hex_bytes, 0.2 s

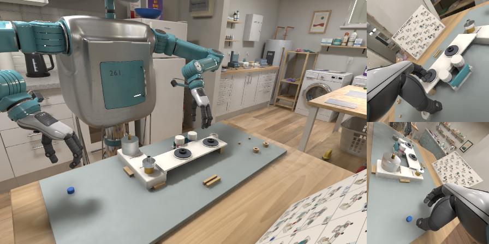R -301 314 450, 1 100 0, 98 -1 -18, 44, tips 15 18 124, 24 77 126, 6 77 126. L 82 318 765, 1 100 -2, -48 2 88, 67, tips 15 -5 124, 24 -88 125, 7 -88 126. Base. Camera 436, 2 39 92, 100 -5 0

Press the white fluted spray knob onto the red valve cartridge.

8008008008008008008B18008008008008008008008008005EF8038B27FE8017EE4CA800800800800800800800800800800800800
